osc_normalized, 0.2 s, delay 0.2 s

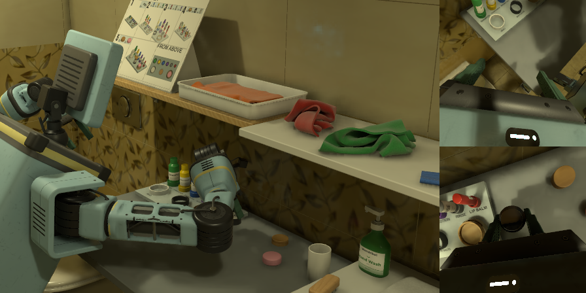R 583 -255 70, 43 -1 -90, -3 -100 0, 47. L 354 256 206, 35 -51 -79, -82 -58 0, 110. Base. Camera -514 -1551 832, 60 74 -31, 78 -63 0

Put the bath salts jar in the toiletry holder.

[-0.030, 0.191, 0.042, 0.000, -0.002, 0.086, 0.24, 0.000, 0.000, 0.000, 0.000, 0.000, 0.000, -1.00, 0.000, 0.000, 0.000]
